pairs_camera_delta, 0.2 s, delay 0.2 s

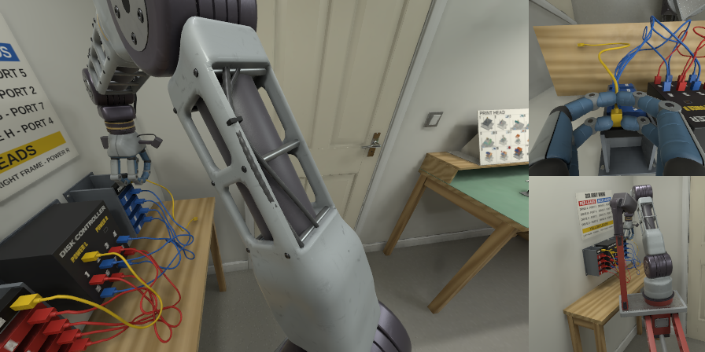R -373 17 551, -7 88 48, 14 48 -86, 0, tips 19 -7 130, 18 6 132, -18 12 130, -18 -13 131. Base. Camera 1414, 0 -86 -51

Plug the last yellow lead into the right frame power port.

position x=+0 y=+0 z=+0 rotation rx=+0.0 ry=+0.0 rz=-0.1 thumb thumb_x=-1 thumb_y=+9 thumb_z=-8 index index_x=+0 index_y=-16 index_z=-14 middle middle_x=+0 middle_y=-18 middle_z=-12 ring ring_x=+0 ring_y=+19 ring_z=-13 | base forward=+0 left=+0 turn_left=+0.0
